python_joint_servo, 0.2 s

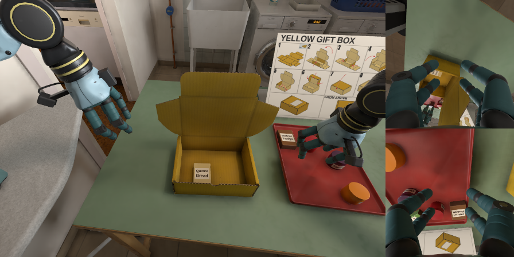R joints 79 79 -72 122 86 -91 -38, 426 -320 99, 15 -1 -99, 17 99 2, 53, tips 19 -35 131, 19 35 131, -19 35 131, -19 -34 131. L joints 118 62 -98 114 118 -87 -106, 413 183 200, 1 -26 -97, 94 33 -8, 35, tips 19 26 131, 19 -25 131, -19 -25 131, -19 25 131. Torso joints 595. Base. Head 2 47. Camera 132 3 495, 68 3 -73, 4 -100 0
right.servo_j([1.373, 1.381, -1.248, 2.124, 1.496, -1.587, -0.669])
right.gripper.move(0.053)
right.move_thumb(0.019, -0.035, 0.131)
right.move_index(0.019, 0.035, 0.131)
right.move_middle(-0.019, 0.035, 0.131)
right.move_ring(-0.019, -0.034, 0.131)
left.servo_j([2.054, 1.073, -1.705, 1.988, 2.051, -1.527, -1.855])
left.gripper.move(0.035)
left.move_thumb(0.019, 0.026, 0.131)
left.move_index(0.019, -0.025, 0.131)
left.move_middle(-0.019, -0.025, 0.131)
left.move_ring(-0.019, 0.025, 0.131)
torso.move(0.595)
base.move(0.000, 0.000, 0.000)
head.move(0.038, 0.821)

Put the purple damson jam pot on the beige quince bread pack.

right.servo_j([1.315, 1.469, -1.261, 1.922, 1.468, -1.506, -0.884])
right.gripper.move(0.054)
right.move_thumb(0.019, -0.035, 0.132)
right.move_ring(-0.019, -0.035, 0.131)
left.servo_j([2.054, 1.072, -1.705, 1.987, 2.051, -1.527, -1.854])
left.move_index(0.019, -0.026, 0.131)
left.move_middle(-0.019, -0.026, 0.131)
left.move_ring(-0.019, 0.026, 0.131)
